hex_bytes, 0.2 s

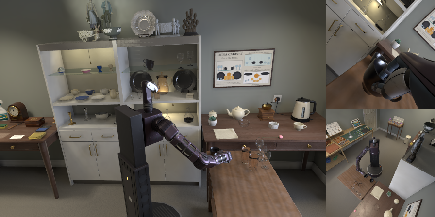R 378 1020 1526, -1 93 37, -4 -37 93, 0, tips 14 33 104, 17 43 106, 3 41 103, -10 43 102, -23 54 92. Base. Camera 1790, -2 35 94, 100 6 0

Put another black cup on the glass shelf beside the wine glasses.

8549235A27E57EB80DFFF8008008008008008008008008008008008007F47F3800800800800
